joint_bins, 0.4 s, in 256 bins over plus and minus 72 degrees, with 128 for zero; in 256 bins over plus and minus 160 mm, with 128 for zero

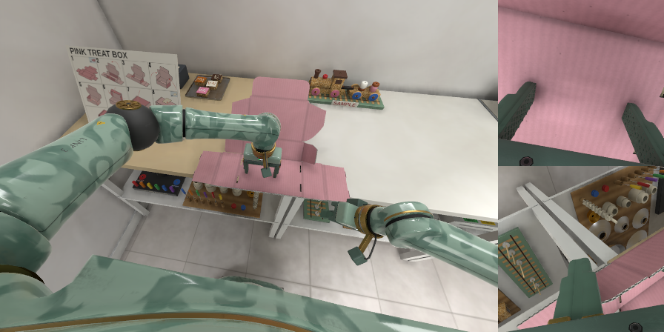R joints 34 63 -63 134 56 -64 91, 364 -178 820, 34 39 -86, 1 91 42, 0. L joints 81 12 -99 78 100 -88 95, 495 29 795, 2 0 -100, 1 100 0, 90. Torso joints 306. Base. Head 10 55. Camera 148 12 1331, 56 10 -82, 17 -99 0

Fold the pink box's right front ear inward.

127 129 128 128 128 129 128 1 128 128 128 128 128 128 128 208 128 128 128 128 128 128
